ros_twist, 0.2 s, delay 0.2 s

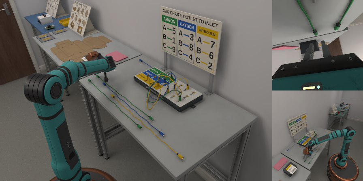R 499 516 935, -4 82 -57, -100 -5 0, 26. Base. Camera 20 -823 1717, 41 71 -57, 83 -55 -8

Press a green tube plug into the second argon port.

twist: {linear: {x: -0.002, y: 0.003, z: -0.054}, angular: {x: 0.00, y: 0.00, z: 0.00}}
gripper: {position: 0.026}
cmd_vel: {linear: {x: 0.000, y: 0.000}, angular: {z: 0.00}}
